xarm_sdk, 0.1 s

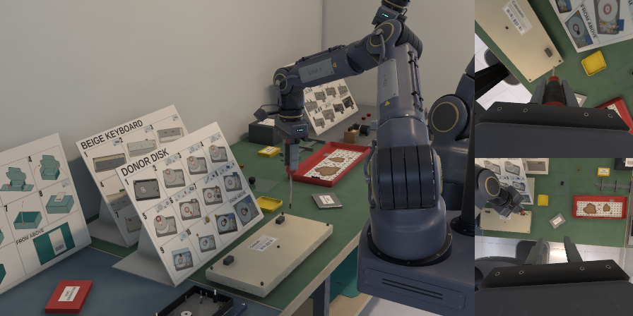R 326 -327 463, 39 5 -92, 15 -99 1, 38. L 460 -131 188, 0 0 -100, 78 -62 0, 29. Base. Camera -235 1229 754, 50 -80 -34, -85 -53 -2
right.set_servo_cartesian([326.4, -326.8, 462.8, 179.5, -23.1, 8.7])
right.set_gripper_position(297)
left.set_servo_cartesian([460.1, -130.5, 188.1, -179.8, 0.2, 51.4])
left.set_gripper_position(223)
base.move(0.0, 0.0, 0.0)

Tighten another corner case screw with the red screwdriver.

right.set_servo_cartesian([326.1, -326.9, 462.7, 179.6, -23.1, 8.7])
left.set_servo_cartesian([478.4, -130.6, 189.2, -179.8, 0.1, 80.4])
left.set_gripper_position(0)
base.move(0.0, -0.2, 0.0)
